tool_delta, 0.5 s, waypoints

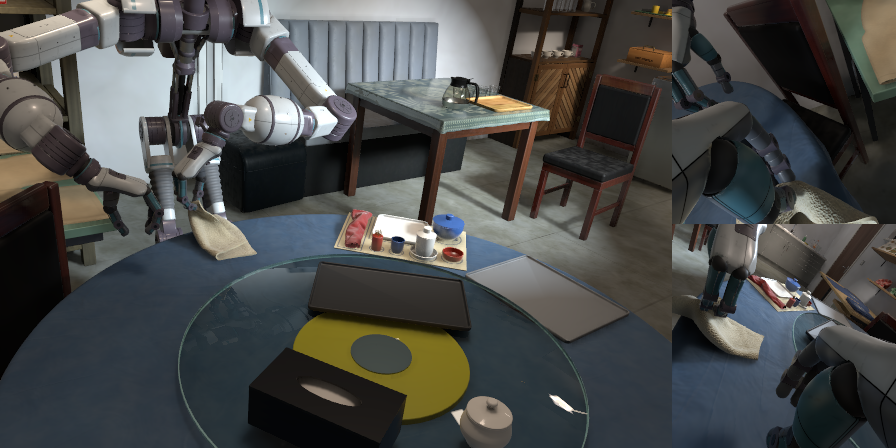R -423 654 1262, 14 99 5, 94 -14 31, 36, tips 21 30 153, 30 86 154, 6 86 154. L -337 679 1490, 6 100 7, 58 -9 81, 1, tips 22 -49 151, 29 -70 154, 6 -71 153. Base. Camera 794, 4 43 90, 100 -9 0

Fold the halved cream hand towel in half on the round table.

R501500500500500500501t500500500i500500500m500500500 L509469502491500497499t501487496i500510496m500503499 B500500500
